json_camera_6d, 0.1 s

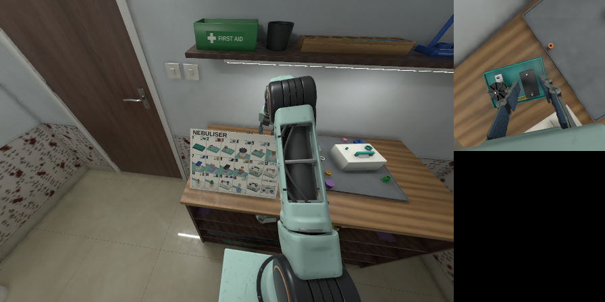R 230 -93 885, 10 55 83, 86 36 -35, 50. Base. Camera 682, 0 -69 -72
{"arm": {"position": [0.230, -0.093, 0.885], "rotation": [0.491, -0.751, 0.441, 0.865, 0.360, -0.350], "gripper": 0.050}, "base": [0.000, 0.000, 0.000]}

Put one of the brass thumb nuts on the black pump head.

{"arm": {"position": [0.246, -0.102, 0.856], "rotation": [0.470, -0.752, 0.463, 0.878, 0.344, -0.333], "gripper": 0.050}, "base": [0.000, 0.000, 0.000]}
